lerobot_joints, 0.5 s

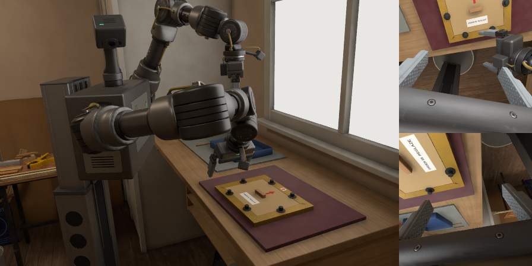R joints 108 38 -104 119 -51 28 64, 422 -112 153, -24 50 -84, -90 -43 0, 109. L joints 155 -11 -133 87 -27 66 -157, 456 -33 365, 0 0 -100, 2 -100 0, 110. Torso joints 670. Base. Camera 414 -1068 556, -7 96 -28, 100 6 -5
{"right_j1.pos": 107.5, "right_j2.pos": 38.1, "right_j3.pos": -103.8, "right_j4.pos": 118.5, "right_j5.pos": -50.6, "right_j6.pos": 28.1, "right_j7.pos": 64.2, "right_grip.pos": 99, "left_j1.pos": 155.5, "left_j2.pos": -11.0, "left_j3.pos": -133.3, "left_j4.pos": 86.8, "left_j5.pos": -27.1, "left_j6.pos": 66.2, "left_j7.pos": -157.4, "left_grip.pos": 100, "t1.pos": 669.9, "forward.pos": 0.0, "left.pos": 0.0, "turn_left.pos": 0.0}

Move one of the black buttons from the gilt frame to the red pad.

{"right_j1.pos": 107.5, "right_j2.pos": 38.0, "right_j3.pos": -103.8, "right_j4.pos": 118.3, "right_j5.pos": -50.6, "right_j6.pos": 28.2, "right_j7.pos": 64.3, "right_grip.pos": 30, "left_j1.pos": 148.6, "left_j2.pos": -6.7, "left_j3.pos": -124.8, "left_j4.pos": 90.8, "left_j5.pos": -43.6, "left_j6.pos": 57.5, "left_j7.pos": -125.7, "left_grip.pos": 35, "t1.pos": 670.0, "forward.pos": 0.1, "left.pos": 0.0, "turn_left.pos": 0.0}
